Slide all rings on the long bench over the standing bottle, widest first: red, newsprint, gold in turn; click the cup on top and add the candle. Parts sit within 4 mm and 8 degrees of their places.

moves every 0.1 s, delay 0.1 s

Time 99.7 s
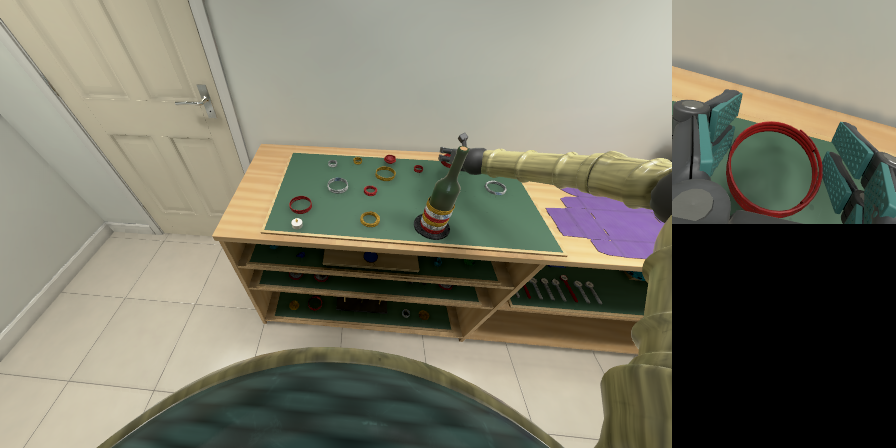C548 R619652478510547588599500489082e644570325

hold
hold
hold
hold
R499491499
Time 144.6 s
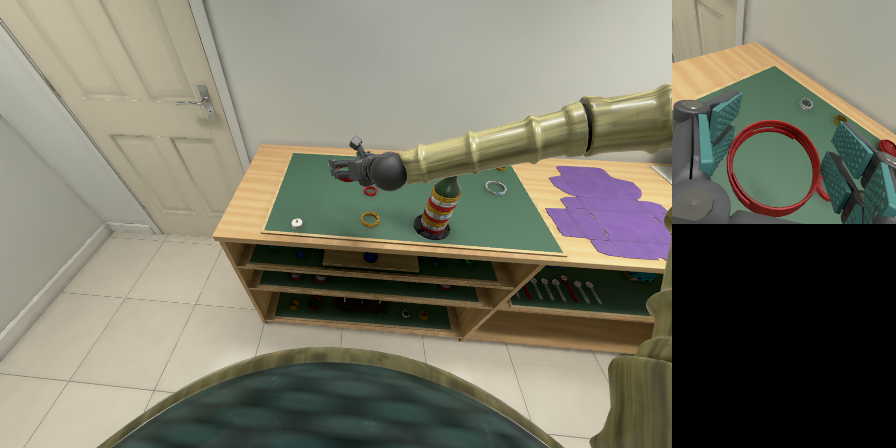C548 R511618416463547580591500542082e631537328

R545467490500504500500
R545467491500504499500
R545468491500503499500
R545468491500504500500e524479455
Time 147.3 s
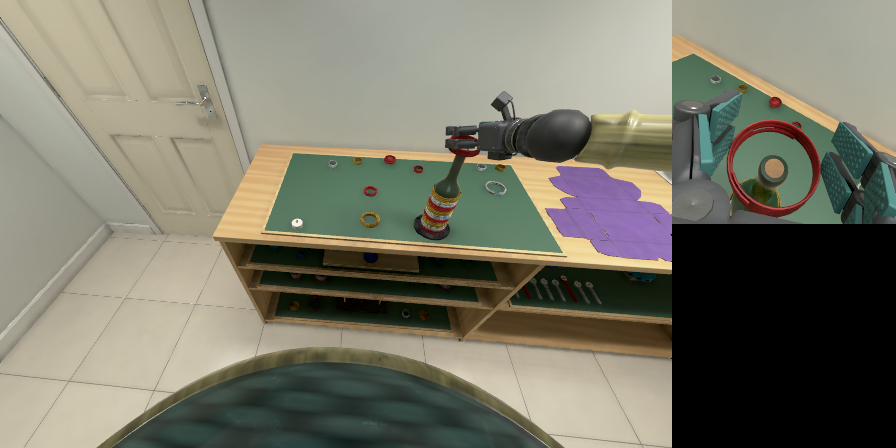C548 R582589401480547586597500522082e670527265

R500549499
R500548499
R499540499
R499530499
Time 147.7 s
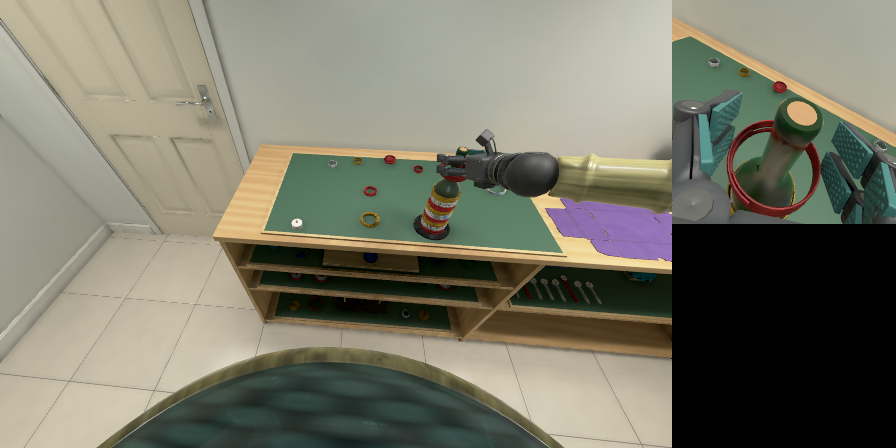C548 R582611400481547586598500522082e673543271

R499520500
R499514500
R499512500
R499512499
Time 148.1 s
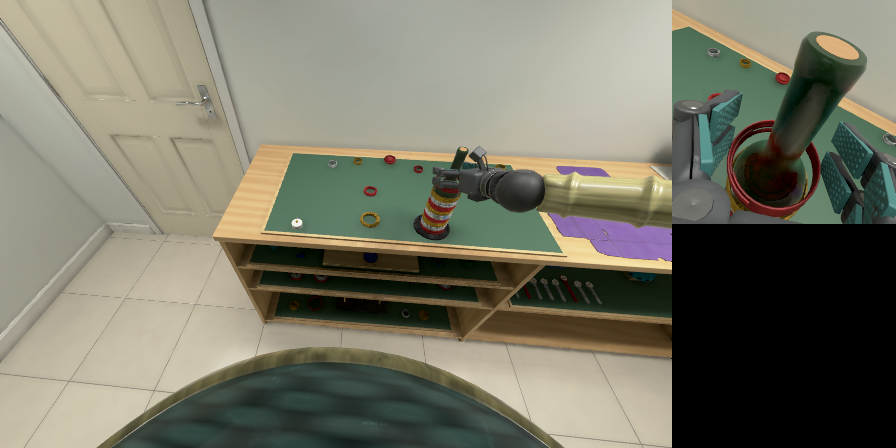C548 R582618400480547586597500522082e674546273

R500511500
R500510500500500500522
R499506500
hold
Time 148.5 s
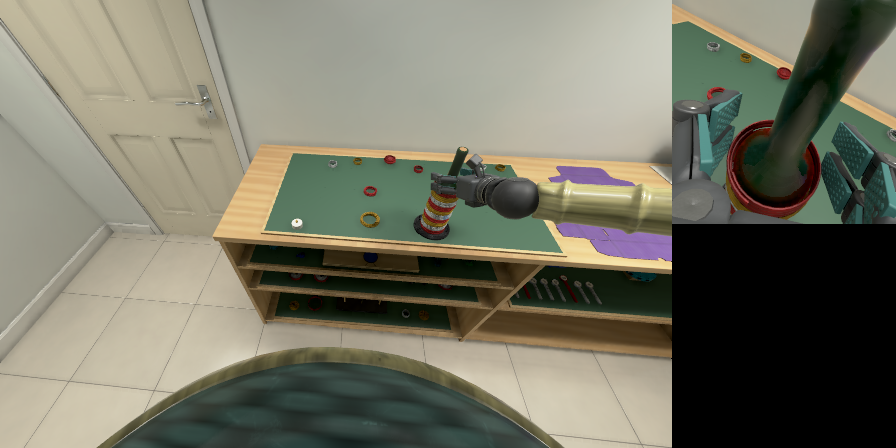C548 R582623400480547586597500522095e674550275

hold
hold
hold
R501499491
R504499480
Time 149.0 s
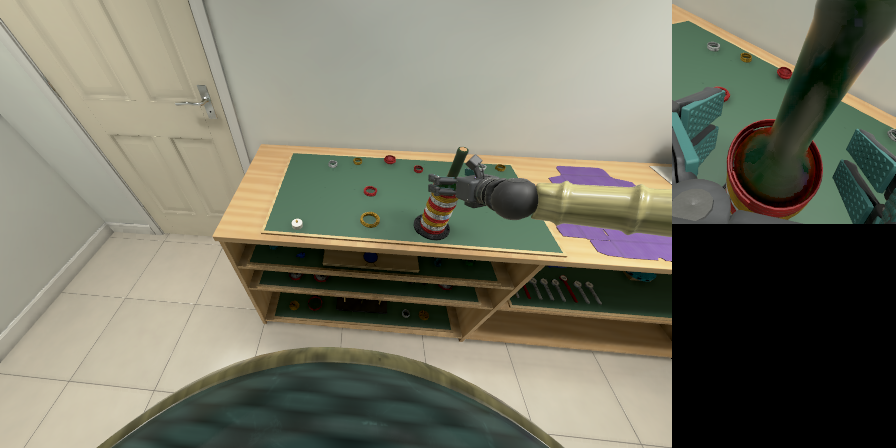C548 R582623400480547586597500522104e674550275

R508498466
R511498455
R516500452500502500500
R521503456500504500496
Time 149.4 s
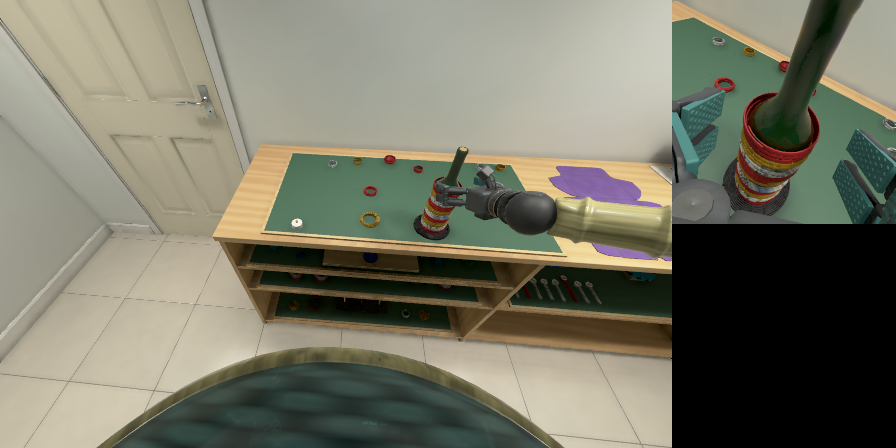C548 R586623384481547586598500522104e681558254

R529509471499507500500
R537514489499511500500
R544519508500515500500
R547521520500517500500
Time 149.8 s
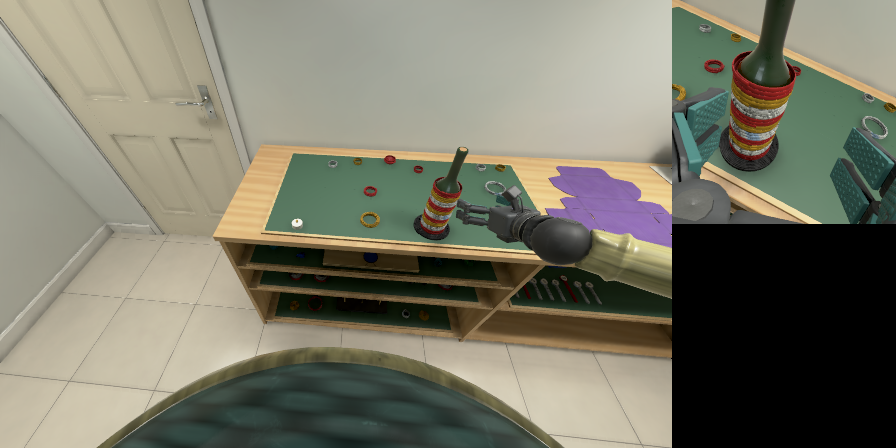C548 R597626374489547588599500512100e684569240

R547521526500517500500
R545520528500517500500
R542519532500517500500
R539518537500516500500
